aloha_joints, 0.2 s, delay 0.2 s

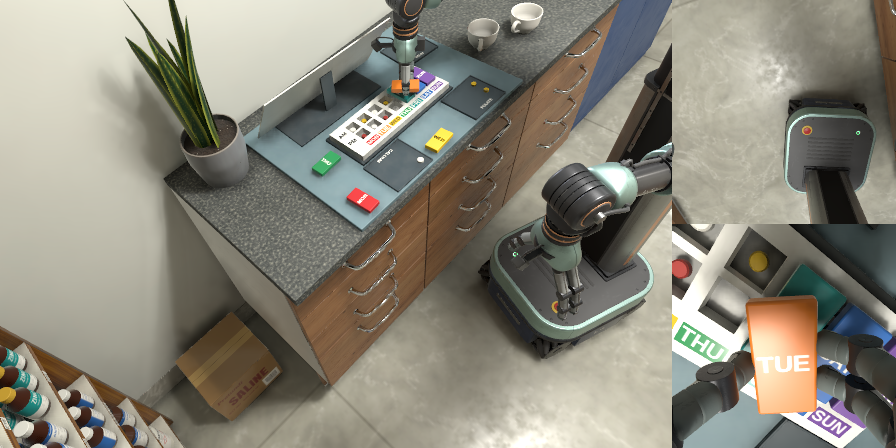R joints 5 27 94 27 -98 122, 442 -385 80, 0 0 -100, -50 -86 0, 32, tips 0 -24 145, 12 25 146, -12 25 147. L joints 21 1 87 1 -108 90, 523 242 124, 0 0 -100, 0 -100 0, 126, tips 0 75 145, 12 -74 147, -12 -74 147. Torso joints 932. Base. Camera 931 496 918, -14 -56 -82, -90 41 -13
[0.359, 0.011, 1.522, 0.009, -1.880, 1.569, 1.00, 0.000, 0.075, 0.145, 0.012, -0.074, 0.147, -0.012, -0.074, 0.147, 0.081, 0.466, 1.636, 0.474, -1.709, 2.128, 0.25, 0.000, -0.024, 0.145, 0.012, 0.025, 0.146, -0.012, 0.025, 0.147, 0.932, 0.000, 0.000, 0.000]

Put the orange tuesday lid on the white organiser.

[0.356, 0.012, 1.526, 0.011, -1.882, 1.570, 1.00, 0.000, 0.075, 0.145, 0.012, -0.074, 0.147, -0.012, -0.074, 0.147, 0.439, 0.266, 1.219, 0.243, -1.667, 2.587, 0.14, 0.000, -0.012, 0.141, 0.012, 0.015, 0.143, -0.012, 0.014, 0.144, 0.932, 0.000, 0.000, 0.000]
